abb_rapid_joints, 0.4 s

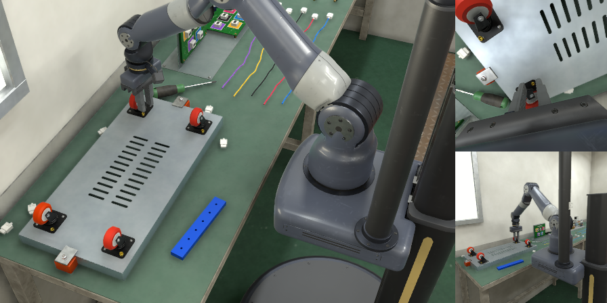R joints 7 57 67 0 57 5, 608 -71 50, 0 0 -100, 21 98 0, 22. Torso joints 582. Base. Camera -57 944 1049, 27 -66 -70, -92 -39 0
MoveAbsJ [7.4,56.5,66.8,-0.1,56.7,4.6], vmax, fine, tool0;
g_MoveTo 22.0;
Set_torso [582.3];
Set_base [0.0,0.0,0.0];

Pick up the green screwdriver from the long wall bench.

MoveAbsJ [8.3,51.5,63.9,-1.0,65.2,15.2], vmax, fine, tool0;
g_MoveTo 49.7;
